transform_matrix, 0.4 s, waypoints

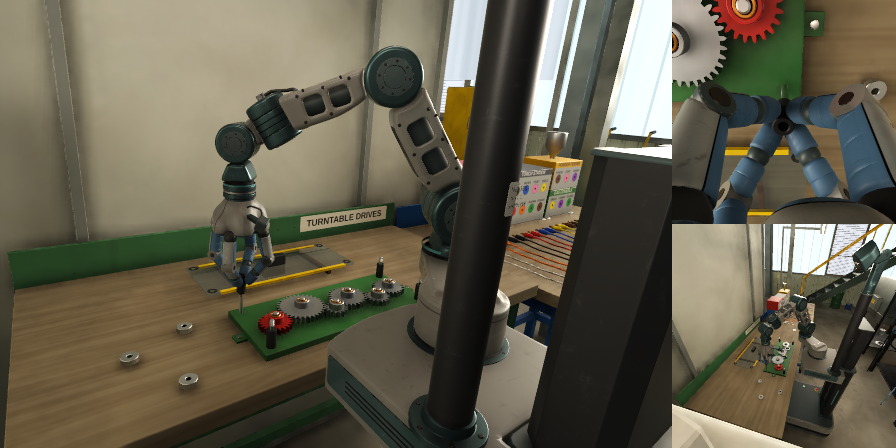R 416 217 94, -1 0 -100, 71 71 -1, 13, tips 0 -17 155, 16 0 155, 0 15 155, -15 0 155. Base. Camera -290 505 443, 77 -56 -30, -57 -82 6
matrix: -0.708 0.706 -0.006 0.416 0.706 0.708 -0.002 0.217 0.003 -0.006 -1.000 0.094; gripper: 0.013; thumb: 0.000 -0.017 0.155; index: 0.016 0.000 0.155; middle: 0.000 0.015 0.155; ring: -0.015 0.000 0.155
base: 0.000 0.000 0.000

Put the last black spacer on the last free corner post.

matrix: -0.708 0.707 -0.005 0.416 0.707 0.708 -0.001 0.217 0.003 -0.005 -1.000 0.050; gripper: 0.000; thumb: 0.000 -0.010 0.152; index: 0.002 -0.001 0.148; middle: 0.001 0.004 0.149; ring: -0.002 -0.001 0.148
